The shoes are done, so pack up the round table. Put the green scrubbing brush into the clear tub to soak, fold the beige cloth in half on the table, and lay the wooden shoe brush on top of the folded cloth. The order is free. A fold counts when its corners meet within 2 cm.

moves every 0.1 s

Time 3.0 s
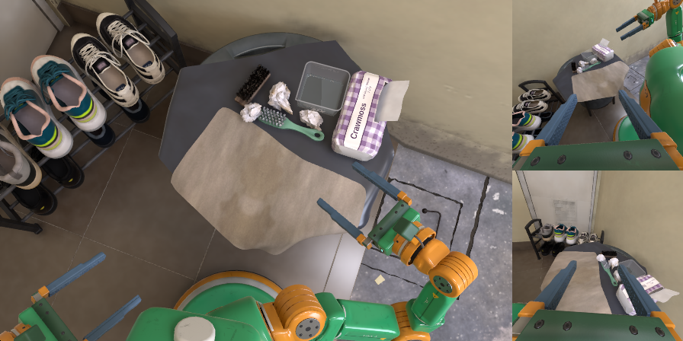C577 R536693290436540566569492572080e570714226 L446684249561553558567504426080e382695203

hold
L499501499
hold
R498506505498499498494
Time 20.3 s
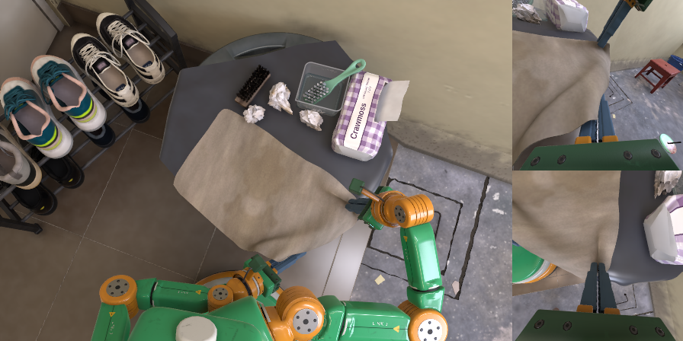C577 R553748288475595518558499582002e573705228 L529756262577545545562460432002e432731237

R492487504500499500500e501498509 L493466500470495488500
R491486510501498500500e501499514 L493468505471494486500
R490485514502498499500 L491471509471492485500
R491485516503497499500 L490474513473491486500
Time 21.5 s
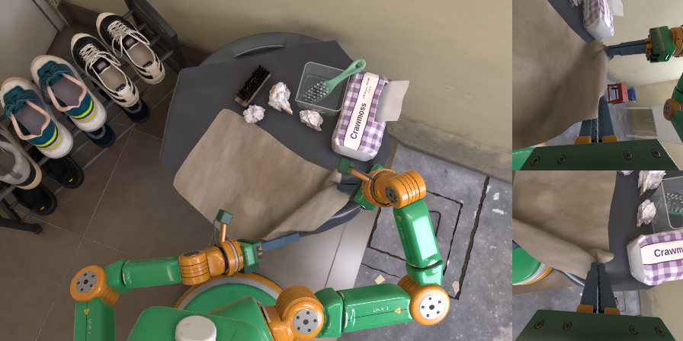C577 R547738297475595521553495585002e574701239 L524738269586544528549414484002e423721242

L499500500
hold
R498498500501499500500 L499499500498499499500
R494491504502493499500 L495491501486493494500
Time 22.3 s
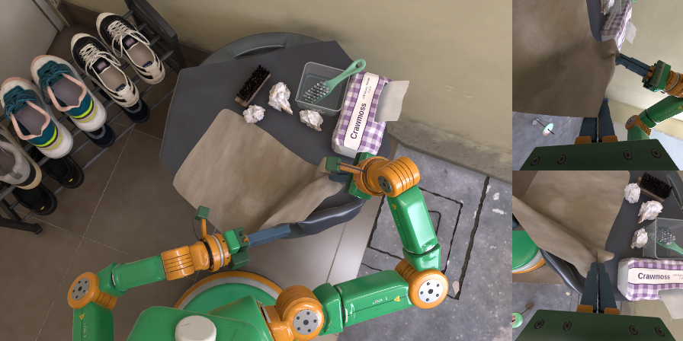C577 R541730302473594522530486594002e573698246 L517728272588538530524412540002e421725239

R483480513508482498500 L485479507469481484500
R483479513509481498500 L484480508469480484500
R482478513509480497500 L483481509470480485500
R482479514509479497500 L482481510471479485500
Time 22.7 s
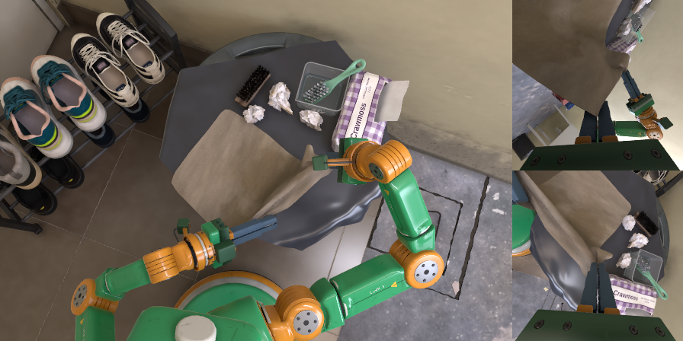C577 R533720308470592525501474597002e570695255 L510719276586533539489438578002e421729236

R482480514510479497500 L481483510472478484500e509510495
R482482514510480497500 L481486510472477483500e512512494
R483485514510481497500 L481488510473476483500e513510495
R484490513511482497500 L482492509475475482500e515511493
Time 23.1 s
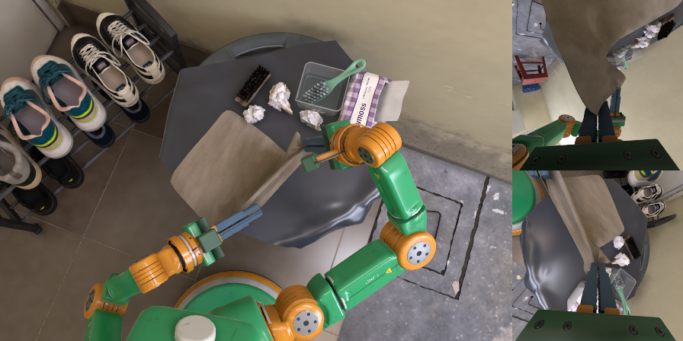C577 R524713314466590527471463588002e566691262 L502713281578531554449482584002e425733234

R485494512511483496500 L482496509477474481500e518513491
R485498512511483496500 L482500509478473481500e521514490
R485501512510484497500 L481503509479472481500e524513488
R486504511510486497500 L481506508481472480500e524513485
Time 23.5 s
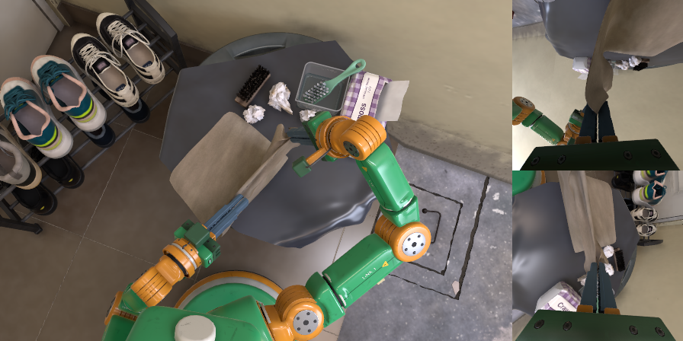C577 R517713318462588529448454572002e563690266 L494713286563530572422526557002e434738229

R486506511510487497500 L480509508482471479500e515509488
R486508511510488498500 L479511508484471478500e505506492
R486510511510489498500 L478512508486470477500e501504494
R487512511510490498500 L477514508487470477500e499502496
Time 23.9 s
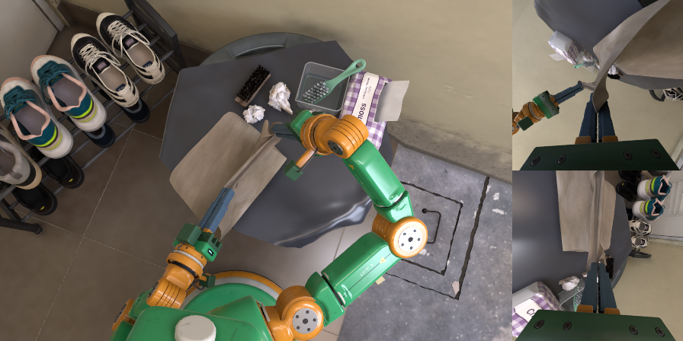C577 R509717322458585532434447554002e562690267 L486718291539529587424563513002e437742225

R487512512509491498500 L477516508488470477500e502502497
R488513511509492498500 L477517507489470477500e503500500
R490511510508494498500 L479516505491472479500e502497505
R495507508506496498500 L485511501494481487500e500496507
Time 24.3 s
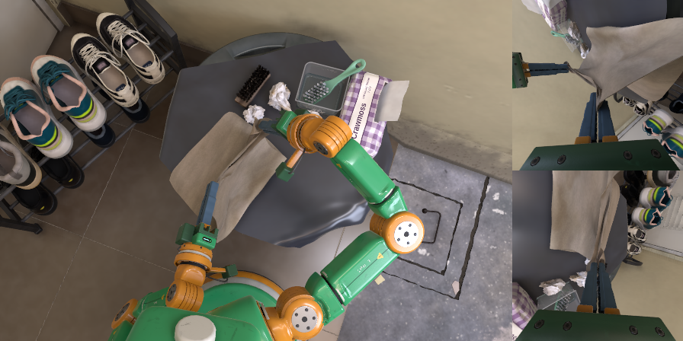C577 R503723326455582535427444540002e562691268 L478724295514533593452585478002e437742225

R498504505504498499500 L492505499497492495500e499497506
Le499498504
hold
hold
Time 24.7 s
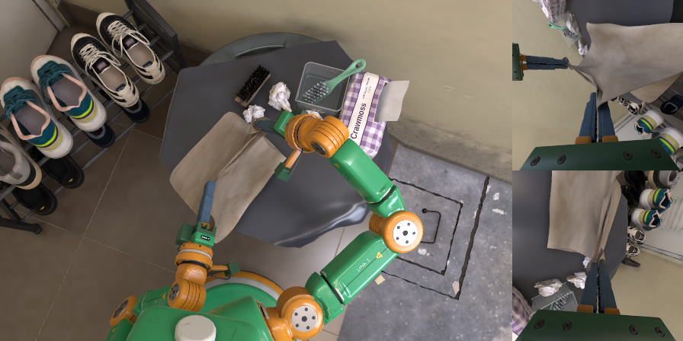C577 R502723326455582535427443538002e561692268 L477725295512534593455586475002e437741226

hold
hold
hold
hold
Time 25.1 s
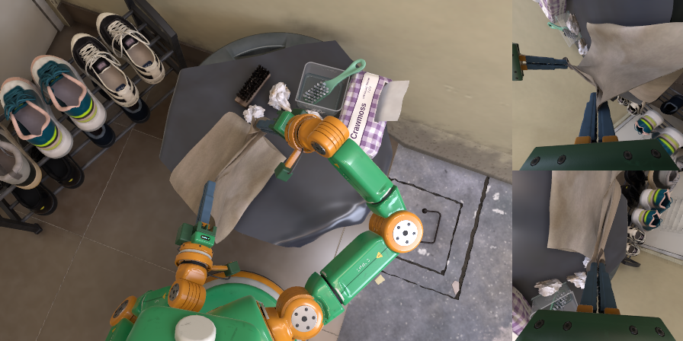C577 R502723326455582535427443538002e561692268 L477725295512534593455586475002e437741226

hold
R495511505501504499500 L486512510499492494500
R488522508502507500500 L472523523498484487500
R483528510502507500500 L466529526499479484500
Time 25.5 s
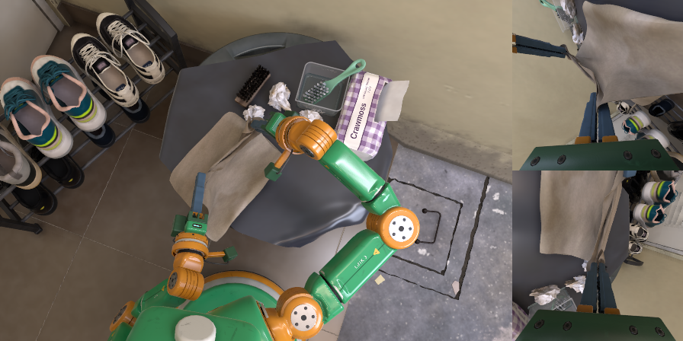C577 R498730328457582538429443541002e560692270 L470731302502534594472590468002e436743223

R482529511502506501500 L467529524500477484500e504504492
R479530514502504501500 L470529520500476484500e503498502
R478530516502502501500 L474527515500476485500e502494509
R480526514 L480523510500480490500e502493512
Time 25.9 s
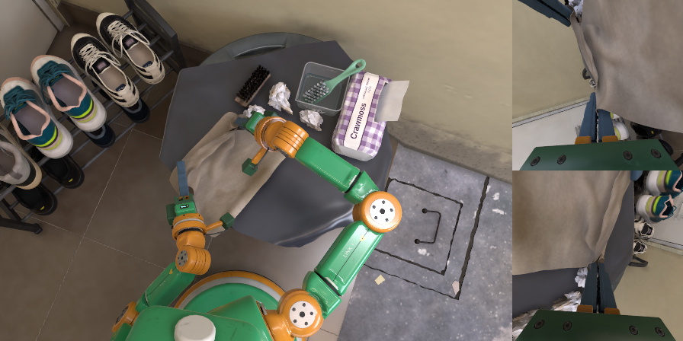C577 R489743334457581541431442543002e554695276 L458744311478537590506593464002e438743223

R485520510502501501500e487503510 L486516506500486495500e502494511
R492512506 L491509503500492498500e502496507
R497505503 L496505501499496499500
L498502500
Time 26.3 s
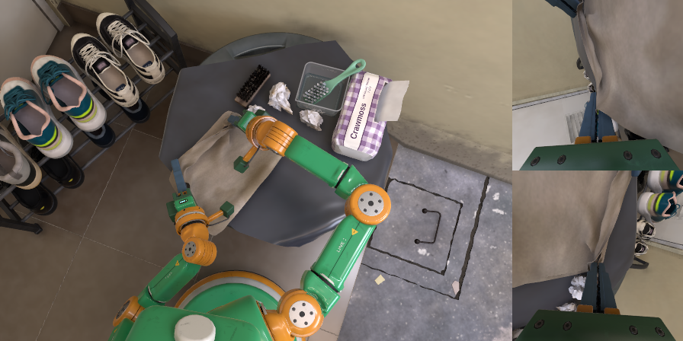C577 R485747337457580542432440543002e551696278 L455748312470538587513592464002e438741226

hold
hold
hold
R500499499500500500518
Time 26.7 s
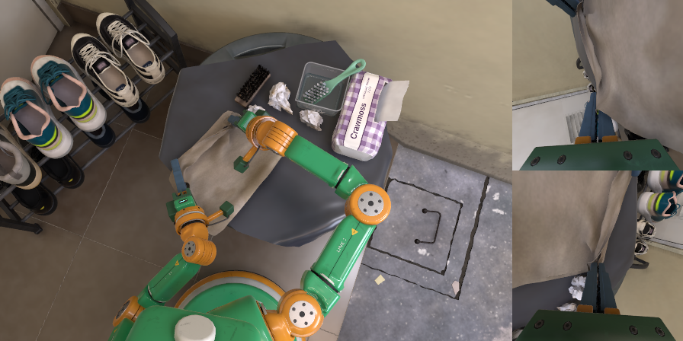C577 R485747337457580542432440543002e551696278 L455748312470538587513592464002e438741226

R500498499500500500522
R500498500
R500496500500501500503
R501484499500504502500
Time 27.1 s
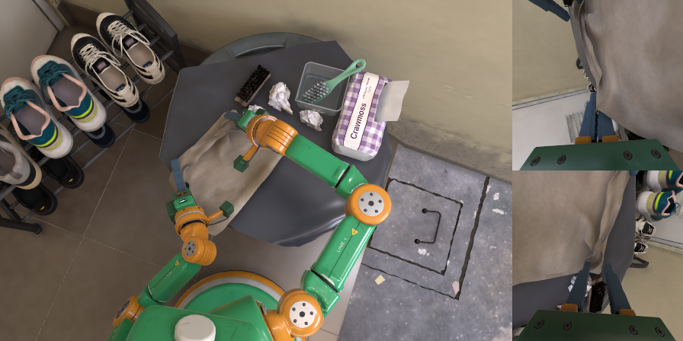C577 R485746337457580542433440544027e551696278 L455748312469538587513592464002e438741226

R503473499500509505500
R504476503500519512500
R503485508501528518504
R503492510501532521500
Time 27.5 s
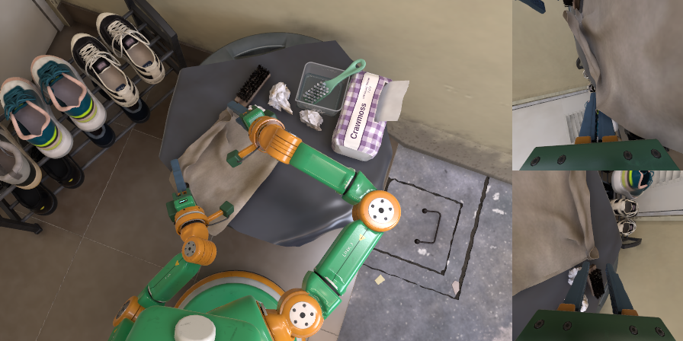C577 R487737339458571556464430561031e554695276 L455748312469538587513592464002e438741226

R504493510500533521500
R504494509500533521500
R505495509500533522504
R505497509500532522500
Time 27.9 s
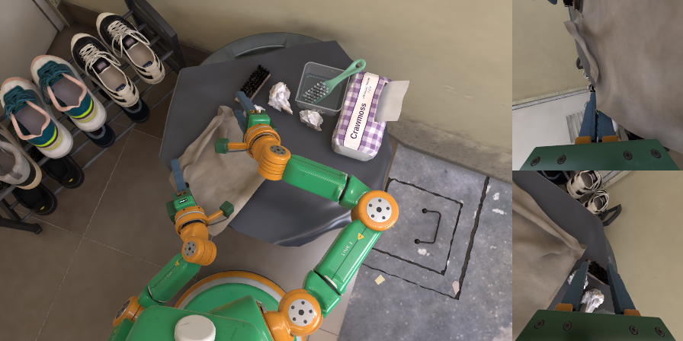C577 R489735343469560574519428567035e554697276 L455748312469538587513592464002e438741226

R506497509501533521503
R505497509501533521500
R505498509500533522505
R505500508500533522500
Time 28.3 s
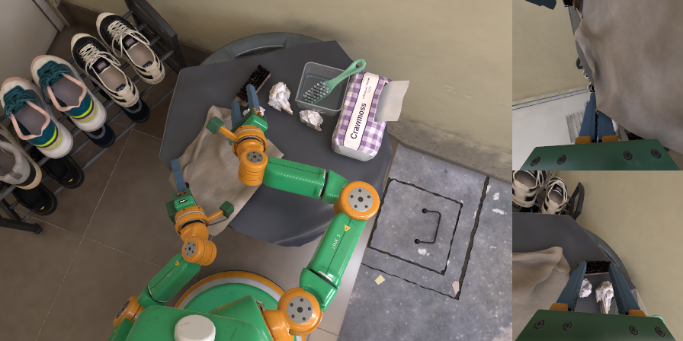C577 R491735348490555583569444545043e547701280 L455748312469538587513592464002e438741226

R505501508500532521504
R505501507500532521500e473504511
R505502507501533521506
R504502507501533521500
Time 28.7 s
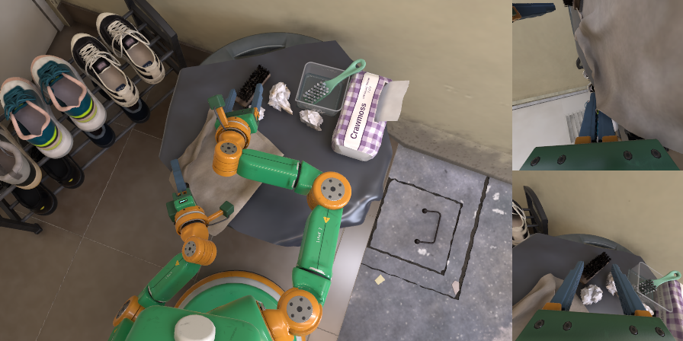C577 R493736352514556582596471504053e535703285 L455748312469538587513592464002e438741226

R504504506500532521505e469498507
R503504505499531520500e470489506
R502502505500528518500e473486504
R501500503501518512500e482492502
